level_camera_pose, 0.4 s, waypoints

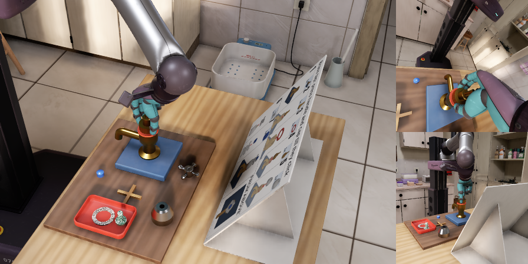R -102 819 912, 0 100 0, -54 0 84, 34, tips 14 21 124, 24 70 125, 6 71 125, -10 42 56, -22 42 51. Camera 946, 1 68 73, 100 -2 0
R474705478500600500446500584034t500500500i500500500m500500500r500500500l500500500

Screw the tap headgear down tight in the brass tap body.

R475705478500600500540500591018t505532490i498485496m499484494r500502499
